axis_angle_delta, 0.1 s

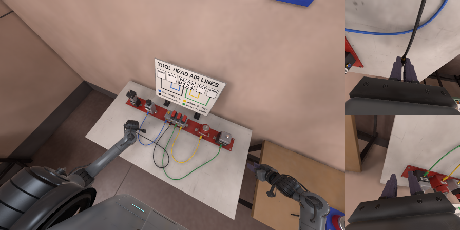R 425 -427 164, 34 22 -91, -53 85 0, 32. L 312 429 84, -1 41 -91, -100 -2 0, 12. Base. Camera 214 25 948, 37 17 -91, 42 -91 0

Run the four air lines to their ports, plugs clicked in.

right position: 0.0 0.0 0.0
left position: 2.4 1.5 2.1; rotation: 0.00 0.00 -1.00 13.7; gripper: 0.0
base: 0.0 0.0 0.0
